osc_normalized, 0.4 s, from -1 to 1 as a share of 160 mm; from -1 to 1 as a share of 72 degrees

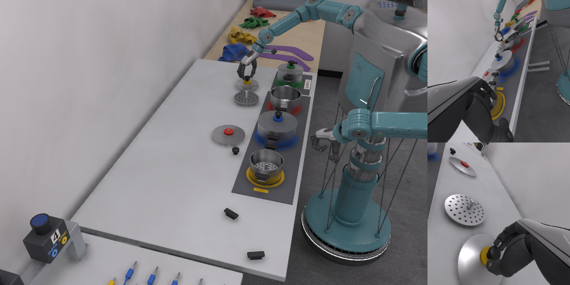R 435 -521 906, -1 0 -100, 98 20 -1, 32, tips 15 23 124, 21 71 125, 4 69 125. L 441 297 1008, 0 0 -100, -35 94 0, 29, tips 16 -17 107, 16 -77 107, 6 -44 74. Base. Camera 1037 1154 1796, -19 -78 -60, -97 24 0

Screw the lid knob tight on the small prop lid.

[0.005, 0.002, 0.003, -0.002, -0.005, 0.325, 0.56, 0.001, 0.017, 0.000, 0.000, -0.031, 0.000, 0.000, -0.040, 0.000, 0.000, 0.000, 0.000, 0.000, 0.000, 0.000, 0.40, 0.000, 0.000, 0.000, 0.000, 0.000, 0.000, 0.000, 0.000, 0.000, 0.000, 0.000, 0.000]
